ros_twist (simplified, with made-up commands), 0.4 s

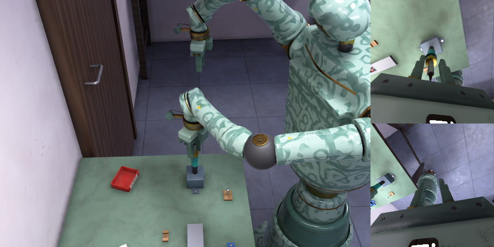R 331 -422 1083, 0 0 -100, -48 -88 0, 32. L 448 -127 954, 1 0 -100, -79 -61 0, 34. Base. Camera 714 791 1932, -19 -72 -67, -96 28 -4

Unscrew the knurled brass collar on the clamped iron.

right_twist: {linear: {x: 0.000, y: 0.000, z: 0.000}, angular: {x: 0.00, y: 0.00, z: 0.00}}
right_gripper: {position: 0.032}
left_twist: {linear: {x: 0.000, y: 0.000, z: 0.001}, angular: {x: 0.01, y: 0.02, z: -1.97}}
left_gripper: {position: 0.034}
cmd_vel: {linear: {x: 0.000, y: 0.000}, angular: {z: 0.000}}
